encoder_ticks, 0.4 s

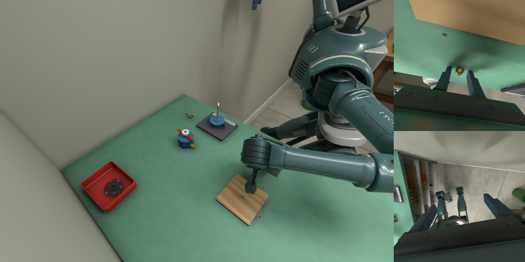R joints 157 33 -121 87 -38 105 -134, 373 -185 336, 0 0 -100, 0 -100 0, 110. L joints 84 118 -91 115 -56 98 67, 176 429 17, -21 -57 -80, 94 -35 0, 36. Torso joints 251. Base. Camera 231 841 521, 30 -65 -70, -92 -39 -3
3835,2418,667,3040,1619,3242,521,110,3006,3388,1012,3358,1410,3165,2813,36,251,0,0,2048

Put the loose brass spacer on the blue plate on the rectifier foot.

3835,2418,667,3039,1619,3242,521,110,3004,3385,1008,3355,1407,3160,2807,0,251,0,0,2048
